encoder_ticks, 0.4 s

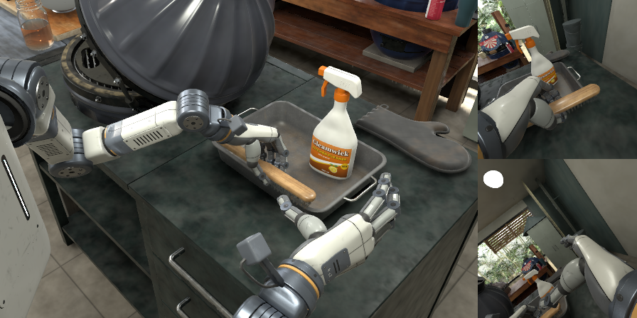R joints 40 25 -51 98 -127 8 -112, 505 98 325, 4 100 -8, 96 -1 28, 96, tips 15 -23 118, 21 117 118, 4 117 119, -13 117 115, -28 114 95. L joints -8 30 17 119 21 -69 48, 441 344 133, 33 -23 -92, -75 -65 -10, 21, tips 16 -26 124, 21 -65 125, 4 -60 125, -13 -58 122, -27 -58 110. Torso joints 690. Camera 383 -371 781, -1 76 -65, 100 1 0
2505,2336,1463,3165,599,2138,777,96,15,-23,118,21,117,118,4,117,119,-13,117,115,-28,114,95,1959,2390,2243,3399,2285,1261,2596,21,16,-26,124,21,-65,125,4,-60,125,-13,-58,122,-27,-58,110,690

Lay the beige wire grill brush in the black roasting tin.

2505,2337,1463,3165,600,2137,777,96,14,-24,117,21,116,118,4,117,119,-12,117,116,-28,113,96,2043,2484,2271,3167,2435,1362,2467,6,15,-40,121,21,-58,123,4,-55,123,-12,-56,121,-27,-58,110,690
